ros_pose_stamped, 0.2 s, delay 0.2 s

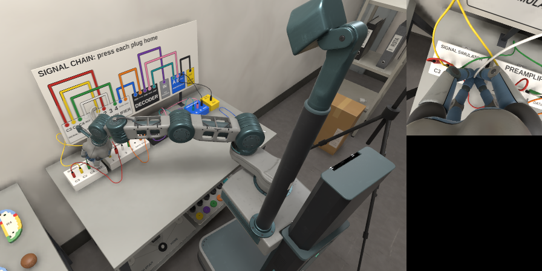R 561 576 93, 35 21 -91, -19 -94 -29, 6, tips 0 -13 159, 13 0 159, 0 12 158, -12 0 159. Base. Camera -282 600 965, 59 -41 -70, -53 -85 6
pose: {position: {x: 0.5615, y: 0.5763, z: 0.0935}, orientation: {x: -0.971, y: 0.117, z: -0.165, w: 0.128}}
gripper: {position: 0.0057}
thumb: {thumb_x: 0.0000, thumb_y: -0.0126, thumb_z: 0.1588}
index: {index_x: 0.0133, index_y: 0.0000, index_z: 0.1591}
middle: {middle_x: 0.0000, middle_y: 0.0121, middle_z: 0.1582}
ring: {ring_x: -0.0118, ring_y: 0.0000, ring_z: 0.1586}
base: {forward: 0.0000, left: 0.0000, turn_left: 0.000}

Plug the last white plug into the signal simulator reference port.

pose: {position: {x: 0.5615, y: 0.5762, z: 0.0861}, orientation: {x: -0.971, y: 0.118, z: -0.166, w: 0.128}}
gripper: {position: 0.0000}
thumb: {thumb_x: 0.0000, thumb_y: -0.0029, thumb_z: 0.1539}
index: {index_x: -0.0012, index_y: 0.0000, index_z: 0.1518}
middle: {middle_x: 0.0000, middle_y: 0.0002, middle_z: 0.1516}
ring: {ring_x: 0.0010, ring_y: 0.0000, ring_z: 0.1517}
base: {forward: 0.0002, left: 0.0000, turn_left: 0.000}
